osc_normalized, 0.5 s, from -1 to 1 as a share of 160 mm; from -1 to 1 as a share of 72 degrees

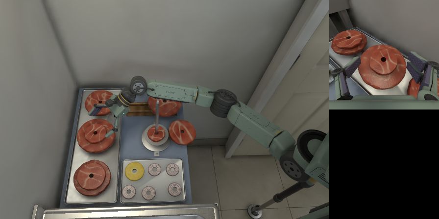R 928 341 112, 21 79 -57, 98 -19 9, 112. Base. Camera 389 591 1089, 33 -43 -84, -75 -66 4

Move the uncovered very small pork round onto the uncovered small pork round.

[0.009, 0.023, -0.025, 0.000, 0.000, 0.000, -0.87, 0.000, 0.000, 0.000]
